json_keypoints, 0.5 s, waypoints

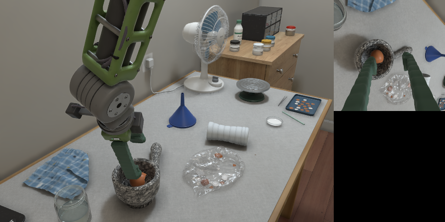R 585 357 148, 50 -26 -82, 71 -42 57, 71. Camera 11 508 592, 81 -35 -48, -41 -91 -3
{"arm": {"points": [524.3, 388.4, 246.7, 552.4, 376.0, 122.1, 617.1, 337.7, 173.9]}}

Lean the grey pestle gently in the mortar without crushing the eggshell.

{"arm": {"points": [549.3, 365.9, 273.1, 585.8, 356.7, 154.2, 621.7, 309.8, 188.4]}}
